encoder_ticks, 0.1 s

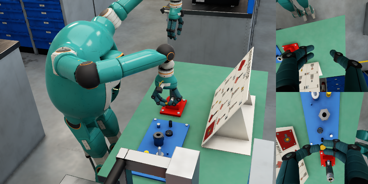R joints 104 67 -83 98 -75 88 53, 475 -227 1053, 1 -2 -100, -100 3 -1, 6, tips 0 -13 129, 12 10 131, -12 10 130. L joints 122 78 -88 108 -60 94 130, 393 232 1156, 0 -1 -100, 25 97 -1, 42, tips 0 30 146, 12 -29 147, -12 -30 147. Torso joints 483. Base. Camera 787 -1260 1849, -32 76 -56, 94 34 -7
3228,2814,1104,3160,1194,3054,2656,6,0,-13,129,12,10,131,-12,10,130,3437,2939,1044,3282,1361,3115,3530,42,0,30,146,12,-29,147,-12,-30,147,483,0,0,2048

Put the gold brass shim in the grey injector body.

3265,2742,1098,3163,1213,3045,2726,2,0,-12,128,12,9,130,-12,9,130,3439,2940,1045,3284,1361,3115,3530,42,0,30,146,12,-28,147,-12,-30,147,482,0,0,2048
